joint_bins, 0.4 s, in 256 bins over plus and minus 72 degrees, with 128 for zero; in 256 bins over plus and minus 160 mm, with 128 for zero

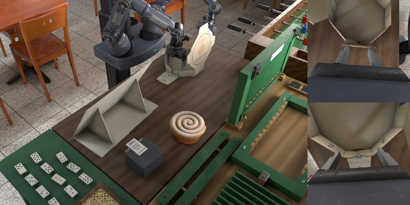R joints -14 35 6 96 -27 59 -55, 469 -100 58, 0 0 -100, 100 0 0, 101. L joints 24 27 22 100 8 55 -98, 461 163 85, 1 -59 -81, -100 -2 0, 50. Torso joints 418. Base. Camera 1296 -1232 1046, -49 55 -68, 75 66 0

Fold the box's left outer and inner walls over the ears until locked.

128 128 128 128 128 128 128 234 125 129 133 129 137 126 130 117 128 128 128 128
